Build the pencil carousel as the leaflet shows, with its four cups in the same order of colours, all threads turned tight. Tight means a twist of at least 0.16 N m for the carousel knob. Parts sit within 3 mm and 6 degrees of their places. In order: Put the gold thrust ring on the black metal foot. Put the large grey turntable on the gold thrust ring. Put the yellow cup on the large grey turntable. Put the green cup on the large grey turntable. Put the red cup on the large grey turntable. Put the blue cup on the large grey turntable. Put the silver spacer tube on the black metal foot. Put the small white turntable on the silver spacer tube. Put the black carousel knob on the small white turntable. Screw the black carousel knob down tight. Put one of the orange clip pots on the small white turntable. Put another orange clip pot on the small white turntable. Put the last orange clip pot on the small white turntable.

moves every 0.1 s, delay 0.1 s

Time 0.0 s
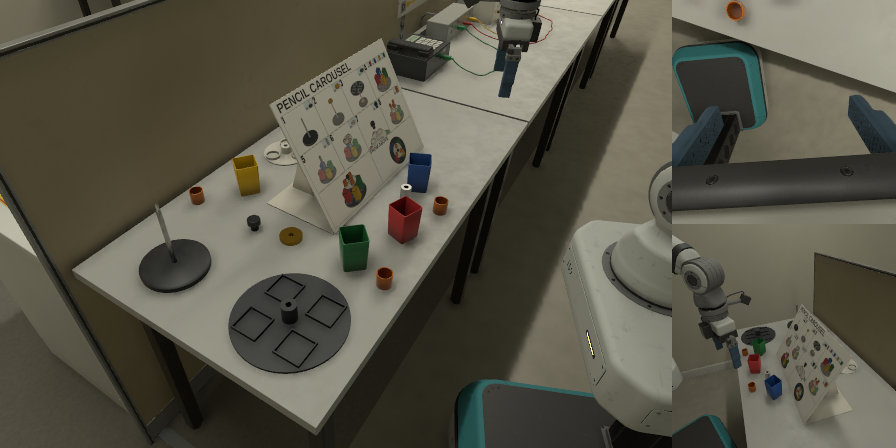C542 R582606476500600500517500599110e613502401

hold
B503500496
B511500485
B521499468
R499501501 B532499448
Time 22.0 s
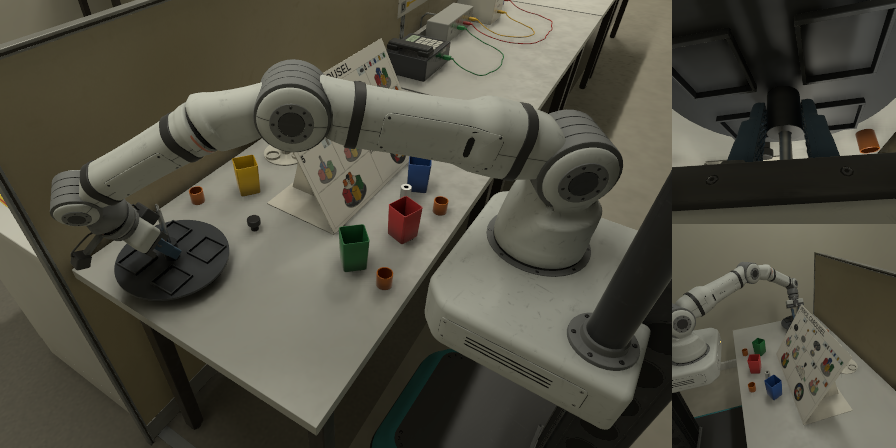C542 R418664415530587540420500561029e486575393

R500501500
hold
hold
hold
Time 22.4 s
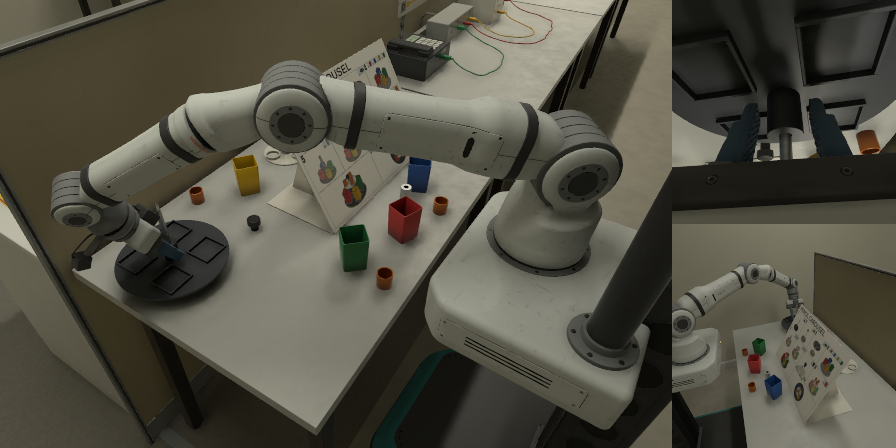C542 R418664415530587540420500561042e486576393

R498489496500500500535
R495479494
R495470497499501500500
R500469506499502500500
R507469522499503501500
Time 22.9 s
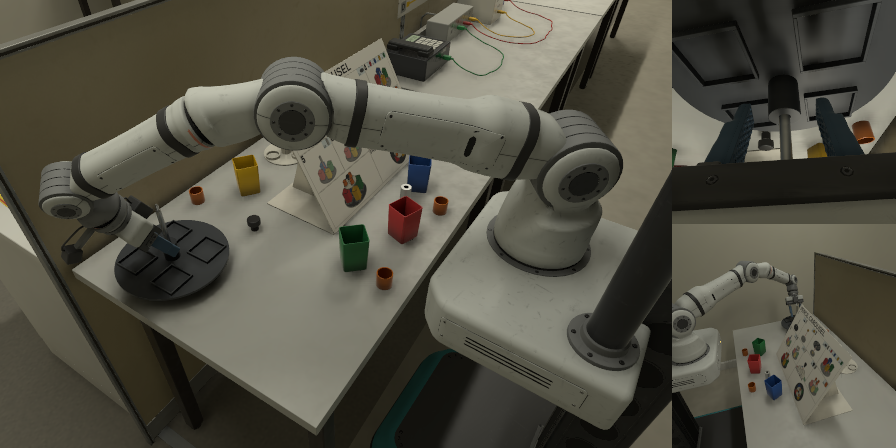C542 R417657414530587539421500561058e486574392

R515472536499505501500
R521478546498507501500
R522483549497508502500
R523489550497510503500
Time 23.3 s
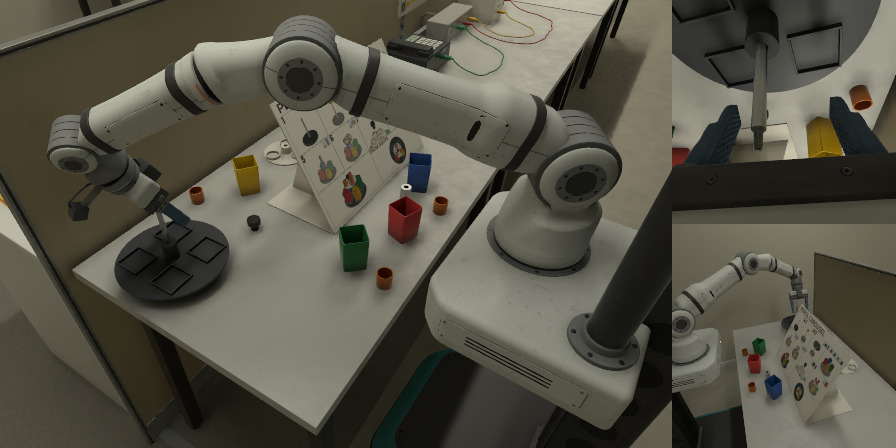C542 R422646426531588536425500566077e490562400

R524494551497511504500
R524500551496513504500
R524503551496514504500
R525504550496515505500
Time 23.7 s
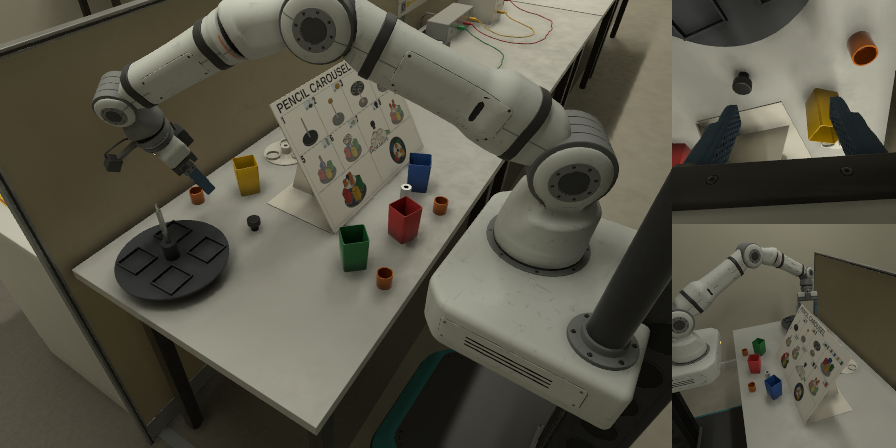C542 R431643447531591526436500577077e496553413

R525502549497516505500
R524500548497516506500
R522500545497515506500
R517500536498512505500
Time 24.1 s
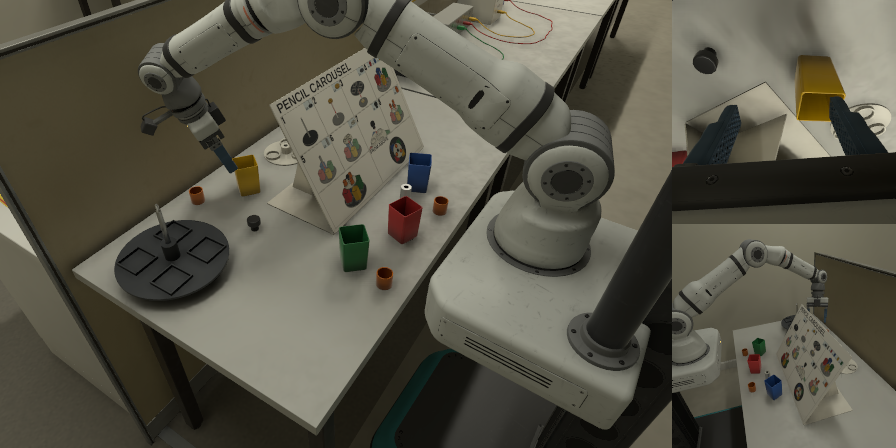C542 R441644467529594515454500589077e502549427

R512500525499509503500
R505500512
hold
R500500500
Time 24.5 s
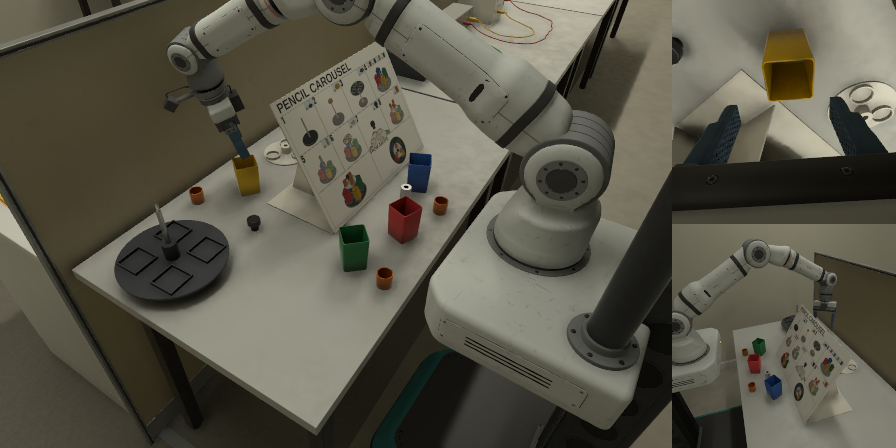C542 R446644478526596509466500594077e506549434

hold
hold
R500508501
R500516502
R500525504
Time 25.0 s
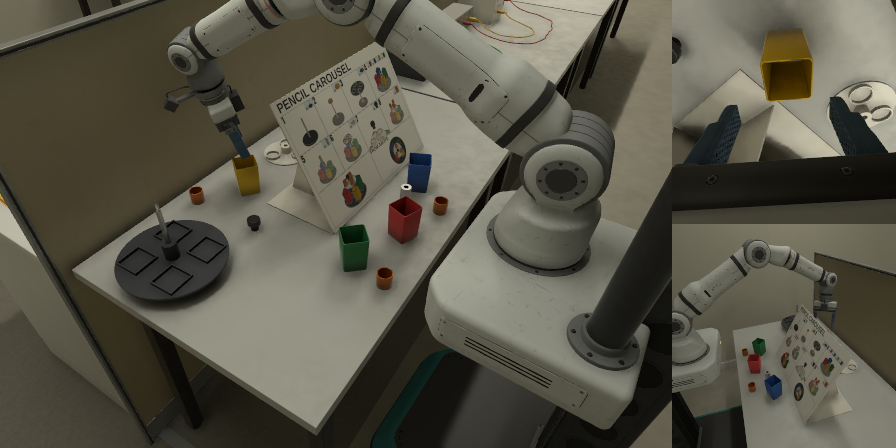C542 R446645478526596509466500594077e505549435

R500527504
R500526502
R500522500
R500519500
